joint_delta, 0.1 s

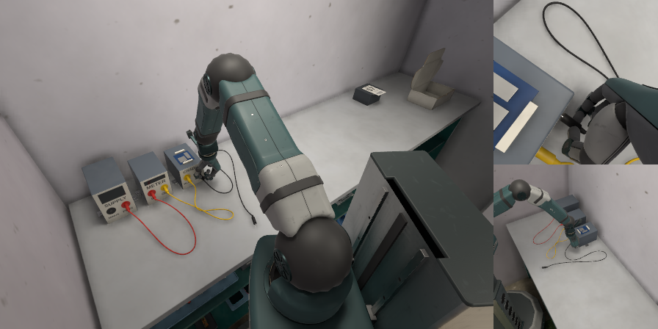R joints 67 58 87 29 86, 325 -517 42, 56 20 -81, -70 -41 -59, 0, tips 17 35 106, 19 55 108, 6 45 63. Torso joints 734. Base. Camera 189 206 758, -4 -75 -66, -100 5 1

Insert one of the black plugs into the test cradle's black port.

R500502492504500500t505521488i504480485m500500500 B500500500
